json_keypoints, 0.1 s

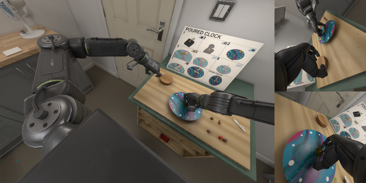R 473 -31 45, -1 -2 -100, 79 62 -2, 21, tips 14 16 91, 14 62 92, 5 37 61, -8 34 53, -18 34 48. L 493 203 121, 33 0 -95, -17 98 -6, 18, tips 14 -18 90, 14 -61 91, 5 -37 62, -8 -34 55, -18 -33 50. Base. Camera 113 44 503, 48 35 -80, 59 -81 0
{"right": {"points": [474.9, -28.7, 165.4, 457.2, -43.6, 45.9, 489.2, -18.5, 44.9], "thumb": [13.9, 16.0, 90.6], "index": [13.6, 62.0, 91.6], "middle": [5.1, 36.6, 61.3], "ring": [-8.2, 34.2, 52.6], "little": [-18.4, 33.8, 48.2]}, "left": {"points": [453.5, 203.6, 234.4, 489.4, 222.2, 119.9, 495.7, 184.7, 122.1], "thumb": [14.2, -17.9, 90.3], "index": [13.9, -60.6, 91.1], "middle": [5.1, -36.7, 62.1], "ring": [-8.3, -33.9, 55.4], "little": [-17.9, -32.8, 50.3]}, "base": [0.0, 0.0, 0.000]}

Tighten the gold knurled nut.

{"right": {"points": [474.8, -29.8, 166.0, 463.6, -47.5, 46.1, 485.6, -13.1, 45.9], "thumb": [14.0, 16.0, 90.7], "index": [14.2, 62.3, 91.5], "middle": [5.1, 36.8, 61.5], "ring": [-8.2, 34.2, 53.7], "little": [-17.9, 33.4, 48.2]}, "left": {"points": [453.8, 203.6, 234.3, 489.6, 222.2, 119.8, 495.9, 184.8, 121.9], "thumb": [14.2, -17.7, 90.4], "index": [13.9, -60.7, 91.2], "middle": [5.6, -36.7, 62.1], "ring": [-8.4, -33.3, 55.4], "little": [-17.2, -32.7, 49.8]}, "base": [-0.1, 0.1, 0.000]}
